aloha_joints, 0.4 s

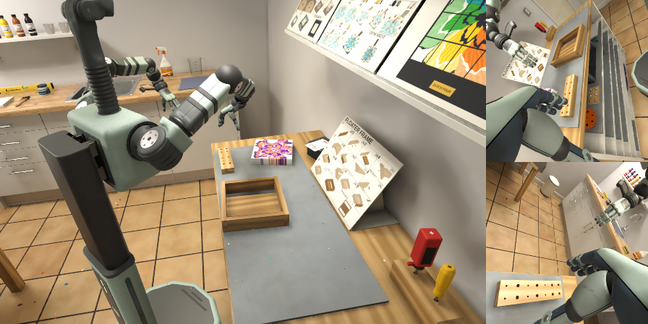R joints 122 8 31 74 -11 -51 -79, 542 -10 246, 0 0 -100, -14 99 0, 81, tips 13 -11 103, 17 89 104, 3 89 106, -10 90 102. L joints 126 47 33 66 51 -68 -149, 503 368 246, -1 -1 -100, -3 100 -1, 81, tips 13 11 103, 18 -87 105, 3 -90 105, -11 -90 102. Torso joints 832. Base. Camera -313 -899 816, 61 59 -53, 66 -75 -7
[2.196, 0.828, 0.575, 1.150, 0.891, -1.192, -2.596, 1.00, 0.013, 0.011, 0.103, 0.018, -0.087, 0.105, 0.003, -0.090, 0.105, -0.011, -0.090, 0.102, 2.124, 0.144, 0.542, 1.284, -0.187, -0.889, -1.376, 1.00, 0.013, -0.011, 0.103, 0.017, 0.089, 0.104, 0.003, 0.089, 0.106, -0.010, 0.090, 0.102, 0.832, 0.000, 0.000, 0.000]

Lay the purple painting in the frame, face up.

[2.194, 0.826, 0.573, 1.146, 0.890, -1.195, -2.597, 1.00, 0.013, 0.010, 0.103, 0.018, -0.090, 0.104, 0.003, -0.090, 0.105, -0.011, -0.090, 0.102, 2.123, 0.143, 0.543, 1.281, -0.186, -0.891, -1.375, 1.00, 0.013, -0.011, 0.103, 0.017, 0.089, 0.104, 0.004, 0.090, 0.106, -0.010, 0.090, 0.102, 0.832, 0.023, 0.078, -0.175]
